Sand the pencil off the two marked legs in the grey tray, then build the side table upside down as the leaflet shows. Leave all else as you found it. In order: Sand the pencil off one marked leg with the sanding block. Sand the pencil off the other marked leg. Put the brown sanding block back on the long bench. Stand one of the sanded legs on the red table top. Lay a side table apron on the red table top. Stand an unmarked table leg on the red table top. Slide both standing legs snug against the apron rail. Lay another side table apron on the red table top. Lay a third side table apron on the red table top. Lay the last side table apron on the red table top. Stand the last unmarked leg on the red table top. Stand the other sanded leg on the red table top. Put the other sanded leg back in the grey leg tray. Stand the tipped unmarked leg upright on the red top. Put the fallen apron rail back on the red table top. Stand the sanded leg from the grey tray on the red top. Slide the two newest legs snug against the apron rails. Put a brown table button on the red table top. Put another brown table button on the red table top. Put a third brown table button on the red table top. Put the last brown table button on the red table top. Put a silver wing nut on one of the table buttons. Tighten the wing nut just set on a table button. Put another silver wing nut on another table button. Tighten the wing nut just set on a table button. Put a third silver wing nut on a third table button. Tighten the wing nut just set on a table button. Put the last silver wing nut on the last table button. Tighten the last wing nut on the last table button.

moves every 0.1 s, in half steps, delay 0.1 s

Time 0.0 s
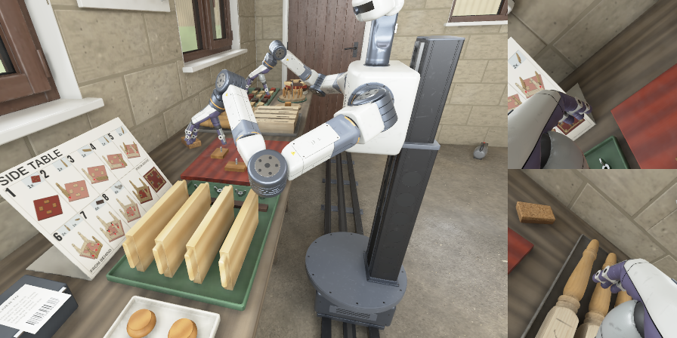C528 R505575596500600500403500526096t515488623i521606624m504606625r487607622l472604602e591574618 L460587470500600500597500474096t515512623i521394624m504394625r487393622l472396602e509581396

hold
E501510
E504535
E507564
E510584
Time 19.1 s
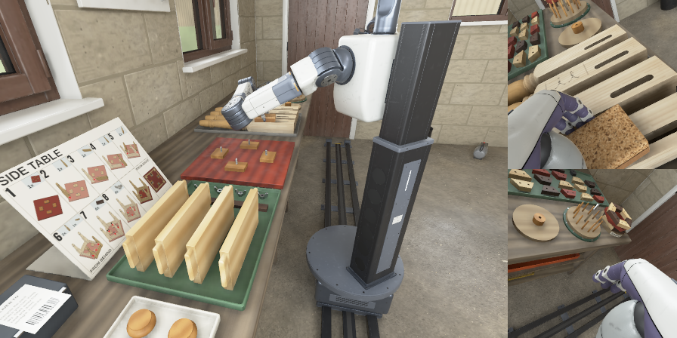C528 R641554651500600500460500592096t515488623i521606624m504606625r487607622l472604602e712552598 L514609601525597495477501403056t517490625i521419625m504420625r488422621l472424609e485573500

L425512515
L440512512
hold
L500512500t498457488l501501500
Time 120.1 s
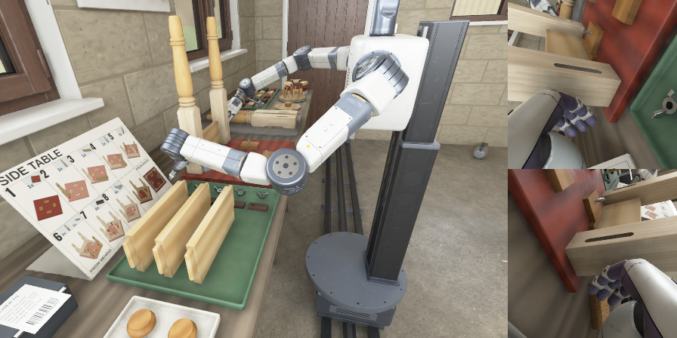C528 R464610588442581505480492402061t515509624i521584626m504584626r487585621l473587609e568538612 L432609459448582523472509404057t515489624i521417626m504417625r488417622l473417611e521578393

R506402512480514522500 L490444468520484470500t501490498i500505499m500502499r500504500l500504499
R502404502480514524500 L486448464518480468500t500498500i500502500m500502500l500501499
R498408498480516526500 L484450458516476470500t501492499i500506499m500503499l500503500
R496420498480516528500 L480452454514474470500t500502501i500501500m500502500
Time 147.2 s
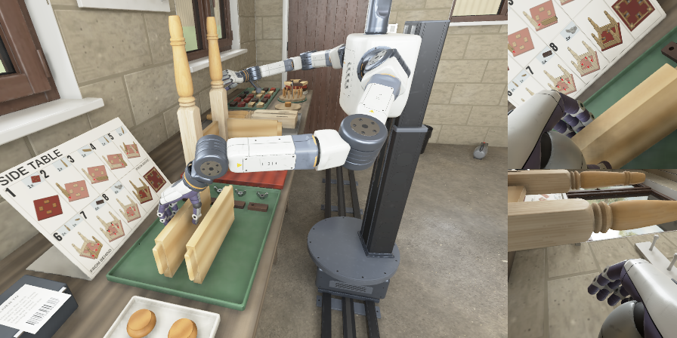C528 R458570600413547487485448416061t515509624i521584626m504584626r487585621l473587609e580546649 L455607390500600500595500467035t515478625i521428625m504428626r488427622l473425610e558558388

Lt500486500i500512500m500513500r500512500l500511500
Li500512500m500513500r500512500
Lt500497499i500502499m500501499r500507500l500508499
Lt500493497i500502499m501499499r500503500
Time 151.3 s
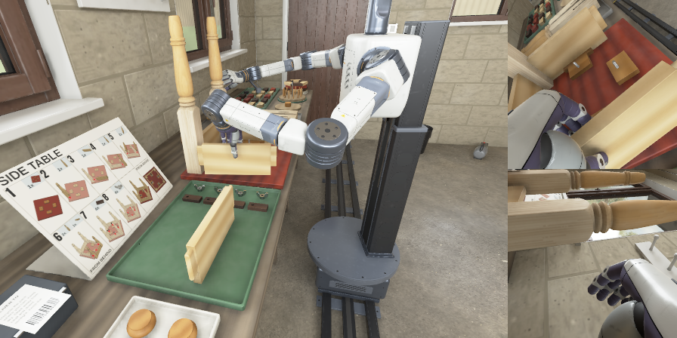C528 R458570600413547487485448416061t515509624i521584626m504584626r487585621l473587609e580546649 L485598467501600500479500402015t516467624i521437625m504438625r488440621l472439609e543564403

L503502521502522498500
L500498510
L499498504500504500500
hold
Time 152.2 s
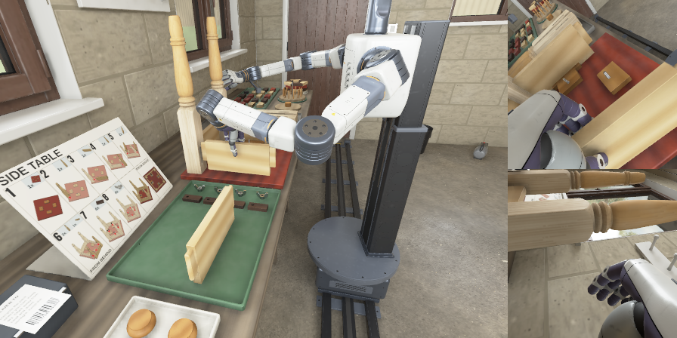C528 R458570600413547487485448416061t515509624i521584626m504584626r487585621l473587609e580546649 L485599472503600501464502407015t515468624i521437625m504438625r488440621l472439609e539564408

L497520508
L497510504500498500500
hold
hold
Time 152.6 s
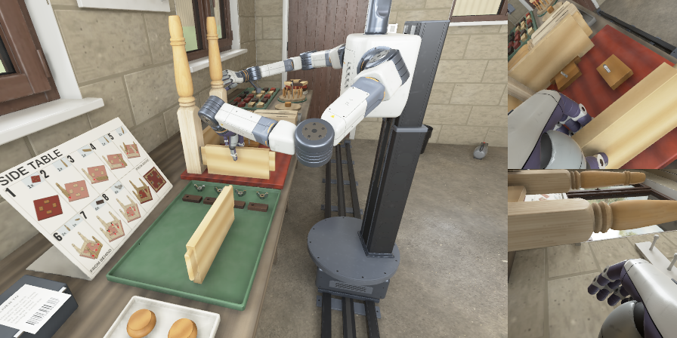C528 R458570600413547487485448416061t515509624i521584626m504584626r487585621l473587609e580546649 L484604474502600500466501406015t515468624i521437625m504438625r488440621l472439609e539566409

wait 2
L496498499
L494498499
L490498500
L490498502
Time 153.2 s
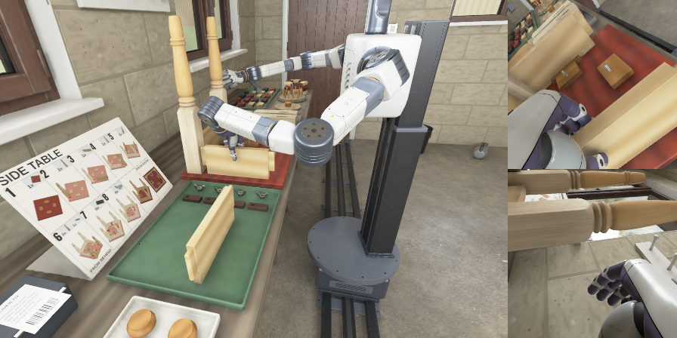C528 R458570600413547487485448416061t515509624i521584626m504584626r487585621l473587609e580546649 L484604473502600500467501406015t515468624i521437625m504438625r488440621l472439609e539566410

L487498504
L485498506
L483498505
L485498504500498500500
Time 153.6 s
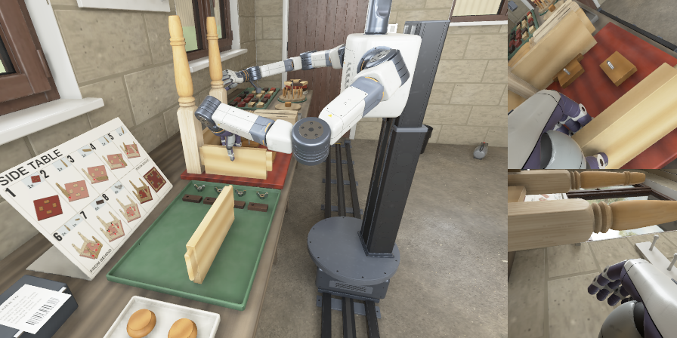C528 R458570600413547487485448416061t515509624i521584626m504584626r487585621l473587609e580546649 L481604474502600500467501406015t515468624i521437625m504438625r488440621l472439609e537566411

L490498502
hold
L498500502
hold
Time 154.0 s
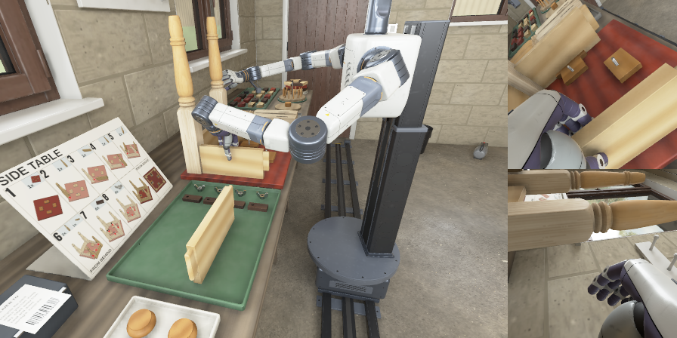C528 R458570600413547487485448416061t515509624i521584626m504584626r487585621l473587609e580546649 L479604475503600500467501405015t515468624i521437625m504438625r488439621l472439609e536566413

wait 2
Lt500492498i500505499m500503499r500501500
Lt500501500i500501500m500501500r500500501
Lt500502500i500498500m500498500r500498500l500498500
Lt500504500i500496500m500495500r500496500l500495500
Lt500507500i500492500m500492500r500491499l500490500
Lt500507500r500492500l500491500
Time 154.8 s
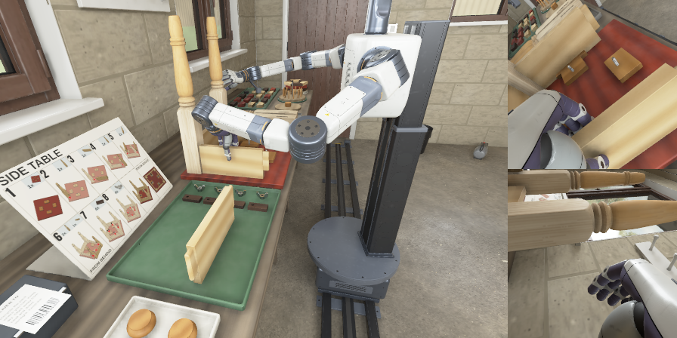C528 R458570600413547487485448416061t515509624i521584626m504584626r487585621l473587609e580546649 L479604475502600500467501405020t515471624i521435625m504436625r488438622l473437609e535566413

Li500497500r500494500l500493500
Lt500502500
hold
hold
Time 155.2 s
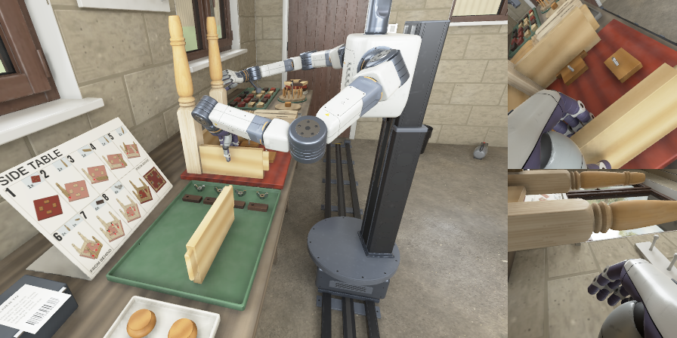C528 R458570600413547487485448416061t515509624i521584626m504584626r487585621l473587609e580546649 L479604475502600500467501405033t515477624i521429625m504430625r488429622l473427609e536566413

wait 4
L500474500
L500448500t500501500i500498500m500498500r500498500l500498500
L499422496500494502500
L499418492499484504500
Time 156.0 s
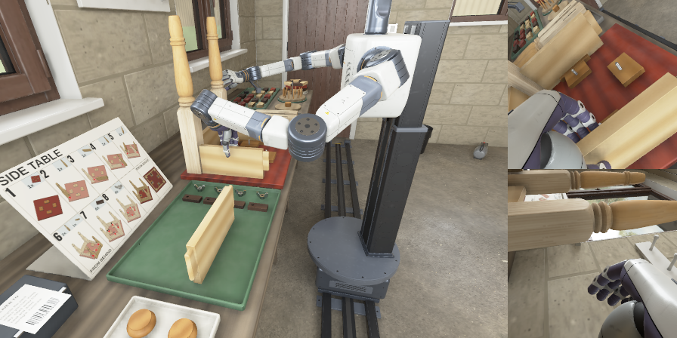C528 R458570600413547487485448416061t515509624i521584626m504584626r487585621l473587609e580546649 L479598475502600500468501405034t515478624i521429625m504429625r488428622l473426609e535564413

L499436480501474506500t500501500e516472462
L497462467501468508500
L493482450501462508500
L491492440503462509500
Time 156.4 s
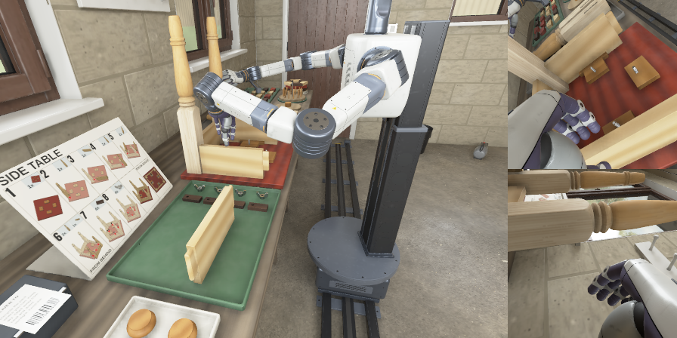C528 R458570600413547487485448416061t515509624i521584626m504584626r487585621l473587609e580546649 L478586470498600500484500401036t515478624i521428625m504428625r488427622l473425609e537559407

L489502429503460507500
L486504423503460507500
L484508417501460504500
L481508414503462505500
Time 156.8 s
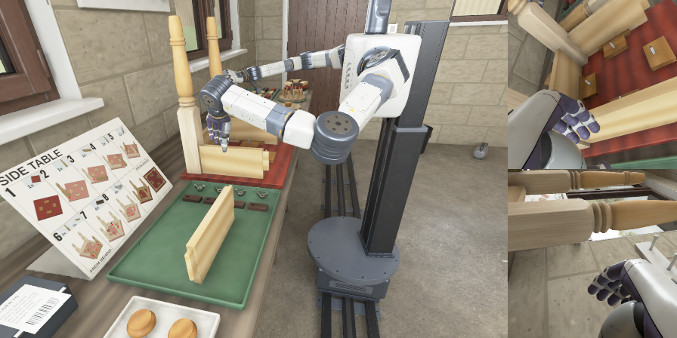C528 R458570600413547487485448416061t515509624i521584626m504584626r487585621l473587609e580546649 L476586457493600501511502401036t515479624i521428625m504428625r488427622l473425609e547558397

L479510412503462505500
L477508412504460503500
L477506412502460500500
L477504413502460500500
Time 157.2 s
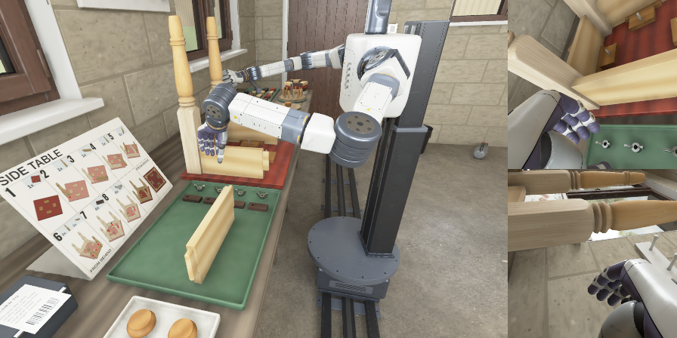C528 R458570600413547487485448416061t515509624i521584626m504584626r487585621l473587609e580546649 L472588440491600501537504407036t515479624i521428625m504428625r488427622l473425609e556557390

L479502416502460500500
L481502416504460499500e527482480
L482500416504460499500e525480482
L486498419503462496500e523478483
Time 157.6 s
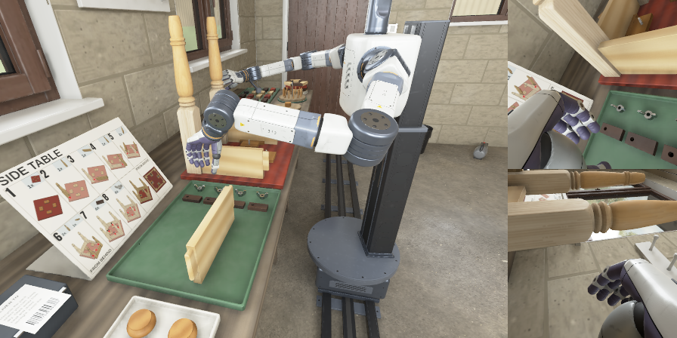C528 R458570600413547487485448416061t515509624i521584626m504584626r487585621l473587609e580546649 L468589423492600501560506420036t515479624i521428625m504428625r488427622l473425609e562554385

L492496418501462496500e525482484
L499496417501460496500
L505496414501460494500
L512496411503460494500
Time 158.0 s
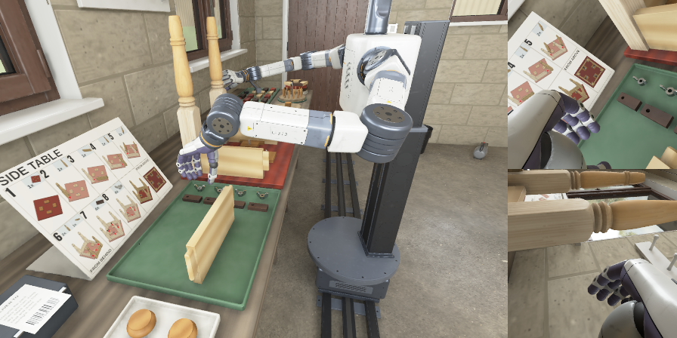C528 R458570600413547487485448416061t515509624i521584626m504584626r487585621l473587609e580546649 L466588407494600500579505439036t515479624i521428625m504428625r488427622l473425609e566551382

L522500408501462494500
L530504410501464494500
L530504426499472494500
L523502445499480496500
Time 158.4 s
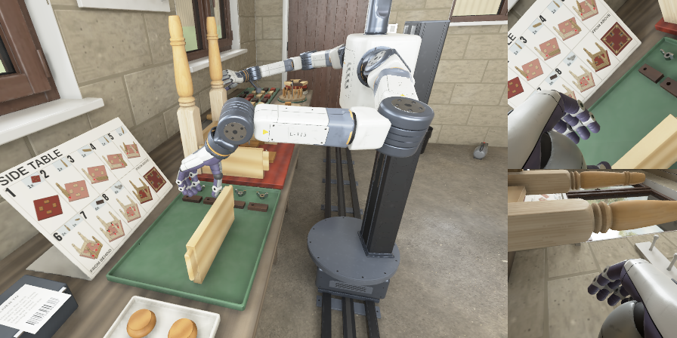C528 R458570600413547487485448416061t515509624i521584626m504584626r487585621l473587609e580546649 L471588390498600500592502460036t515479624i521428625m504428625r488427622l473425609e573546378

L512502472500490498500
hold
hold
hold
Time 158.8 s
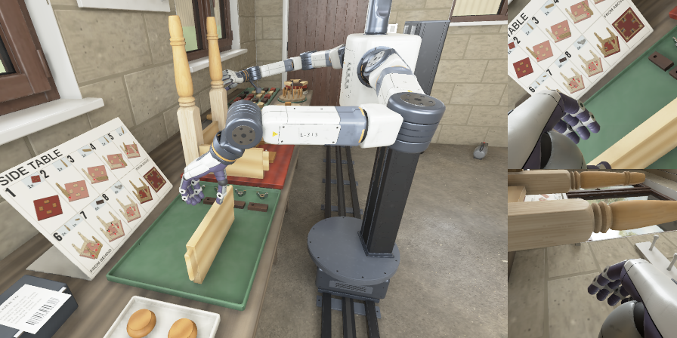C528 R458570600413547487485448416061t515509624i521584626m504584626r487585621l473587609e580546649 L473588384499600500594501466036t515479624i521428625m504428625r488427622l473425609e577543377

L502520500498500500500
L502540500498498498500
L502554500
L500556502
L500556502
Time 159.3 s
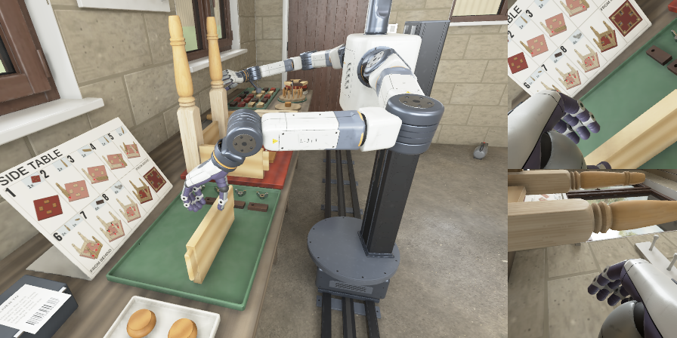C528 R458570600413547487485448416061t515509624i521584626m504584626r487585621l473587609e580546649 L474594384501600500594499467036t515479624i521428625m504428625r488427622l473425609e577544377

L500554500
L502546498
L502536498
L500520500
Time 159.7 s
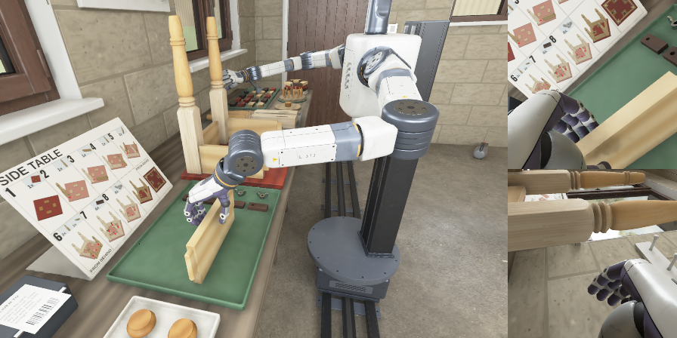C528 R458570600413547487485448416061t515509624i521584626m504584626r487585621l473587609e580546649 L474605385501600500594499467036t515479624i521428625m504428625r488427622l473425609e576547378

hold
hold
Lt500494500i500506500m500506500r500506500l500507500
Lt500488500i500512500m500512500r500512500l500513500
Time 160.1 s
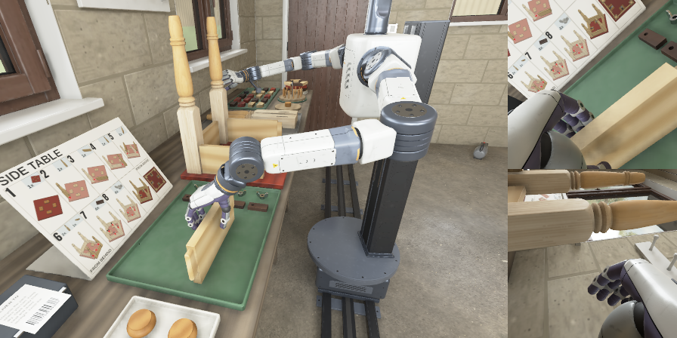C528 R458570600413547487485448416061t515509624i521584626m504584626r487585621l473587609e580546649 L474607384501600500594499467036t515478624i521428625m504428625r488427622l473425609e576548378

Lt500488500i500512500m500512500r500512500l500513500
Lt500494500i500506500m500505500r500506500l500505500
Lt501495498i500503498m501500499r500504500l500503500
Lt501487495i499506497m501501498
Lt502481493i499509496m501503498
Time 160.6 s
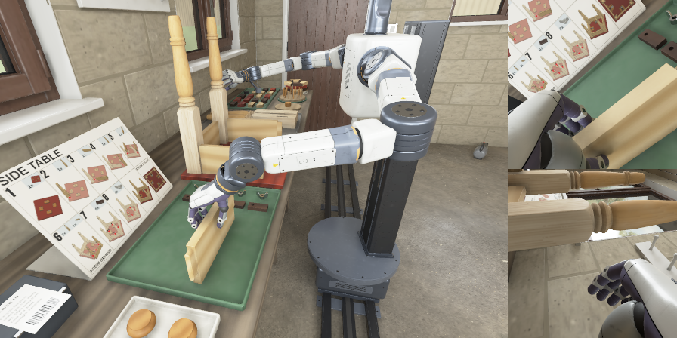C528 R458570600413547487485448416061t515509624i521584626m504584626r487585621l473587609e580546649 L474607385500600500594499467017t515470625i521437626m504438625r488439622l472438609e576548378

Lr500504499
L500496500i500510497m500504499l500501500
L500476500
L500456500r501504498
